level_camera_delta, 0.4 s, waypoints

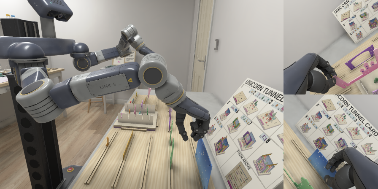R 147 261 440, 5 100 3, 98 -6 20, 13, tips 15 33 124, 24 61 125, 6 61 125, -10 40 66, -22 39 59. L 57 149 909, 6 100 -1, -99 6 14, 0, tips 15 -40 124, 23 -53 125, 6 -53 125, -10 -42 56, -22 -42 51. Base. Camera 1197, 0 29 96, 100 -1 0

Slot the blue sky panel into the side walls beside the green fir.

R528503433498533500501t500500500i500500500m500500500r500500498l500500500 L470509466500500501500t501489496i499505498m499506497r500500500l501502501 B500500500
